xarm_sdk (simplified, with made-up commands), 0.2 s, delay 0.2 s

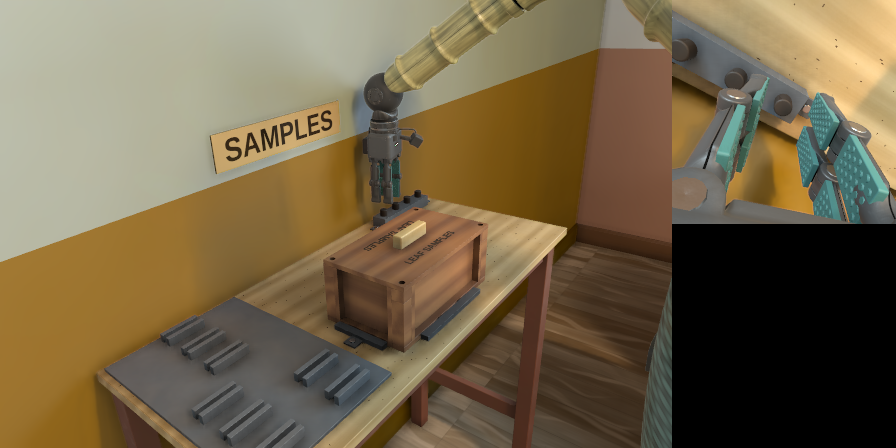R 848 -363 80, 0 0 -100, -29 96 0, 36. Camera 125 539 507, 65 -65 -40, -73 -68 -6
arm.set_servo_cartesian([847.5, -363.5, 80.1, 179.8, -0.1, -163.4])
arm.set_gripper_position(273)

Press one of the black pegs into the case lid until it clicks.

arm.set_servo_cartesian([851.7, -362.0, 65.8, 180.3, -0.2, -163.3])
arm.set_gripper_position(228)
